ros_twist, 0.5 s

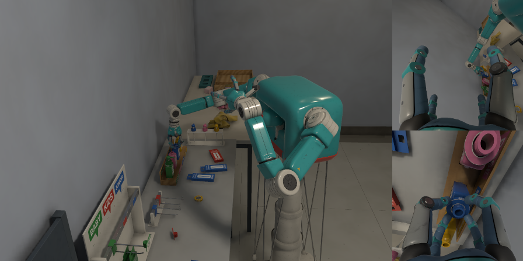R 499 -481 938, 1 -1 -100, 65 -76 1, 38, tips 0 -25 123, 26 0 123, 0 27 123, -26 0 123. L 348 70 1419, 3 -100 -7, -97 -1 -22, 126, tips 0 73 123, 73 0 123, 0 -73 123, -73 0 123. Base. Camera 815 1456 1956, -20 -88 -43, -97 25 -5

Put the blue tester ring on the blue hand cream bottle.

right_twist: {linear: {x: 0.001, y: 0.001, z: -0.001}, angular: {x: 0.00, y: 0.00, z: 0.00}}
right_gripper: {position: 0.043}
right_thumb: {thumb_x: 0.000, thumb_y: -0.013, thumb_z: 0.001}
right_index: {index_x: 0.014, index_y: 0.002, index_z: 0.002}
right_middle: {middle_x: -0.002, middle_y: 0.014, middle_z: 0.003}
right_ring: {ring_x: -0.013, ring_y: 0.002, ring_z: 0.001}
left_twist: {linear: {x: 0.000, y: 0.000, z: 0.000}, angular: {x: 0.00, y: 0.00, z: 0.00}}
left_gripper: {position: 0.126}
left_thumb: {thumb_x: 0.000, thumb_y: 0.000, thumb_z: 0.000}
left_index: {index_x: 0.000, index_y: 0.000, index_z: 0.000}
left_middle: {middle_x: 0.000, middle_y: 0.000, middle_z: 0.000}
left_ring: {ring_x: 0.000, ring_y: 0.000, ring_z: 0.000}
cmd_vel: {linear: {x: 0.000, y: 0.000}, angular: {z: 0.000}}
